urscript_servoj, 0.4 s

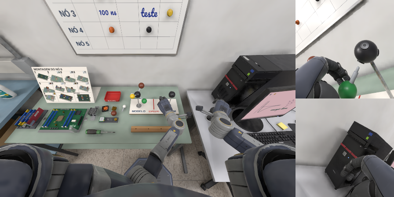R joints 98 66 -123 123 -17 -69 101, 429 -401 994, 44 -22 -87, 64 -60 47, 53, tips 15 13 124, 24 81 125, 6 81 125, -10 41 66, -21 39 59. L joints 93 -40 -119 53 -118 -58 106, 522 -115 913, 65 12 -75, -68 -35 -65, 33, tips 15 -22 124, 24 -71 125, 6 -70 125, -10 -42 56, -22 -42 51. Torso joints 659. Base. Head 0 53. Camera 107 -4 1513, 61 0 -80, 0 -100 0
servoj([1.7185, 1.1495, -2.1465, 2.1462, -0.2936, -1.2026, 1.7614]) # right
rq_move(114) # right
set_thumb([0.015, 0.013, 0.124]) # right
set_index([0.024, 0.081, 0.125]) # right
set_middle([0.006, 0.081, 0.125]) # right
set_ring([-0.010, 0.041, 0.066]) # right
set_little([-0.021, 0.039, 0.059]) # right
servoj([1.6310, -0.6968, -2.0834, 0.9165, -2.0666, -1.0173, 1.8473]) # left
rq_move(166) # left
set_thumb([0.015, -0.022, 0.124]) # left
set_index([0.024, -0.071, 0.125]) # left
set_middle([0.006, -0.070, 0.125]) # left
set_ring([-0.010, -0.042, 0.056]) # left
set_little([-0.022, -0.042, 0.051]) # left
set_torso([0.659])
set_base([0.000, 0.000, 0.0000])
set_head([-0.0010, 0.9184])

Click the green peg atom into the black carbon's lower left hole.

servoj([1.7193, 1.1494, -2.1472, 2.1451, -0.2939, -1.2009, 1.7622]) # right
rq_move(116) # right
servoj([1.6361, -0.7024, -2.0865, 0.9094, -2.0692, -1.0198, 1.8489]) # left
rq_move(206) # left
set_thumb([0.016, -0.037, 0.121]) # left
set_index([0.023, -0.062, 0.123]) # left
set_middle([0.006, -0.063, 0.123]) # left
set_ring([-0.011, -0.042, 0.057]) # left
set_base([0.000, 0.000, 0.0001])
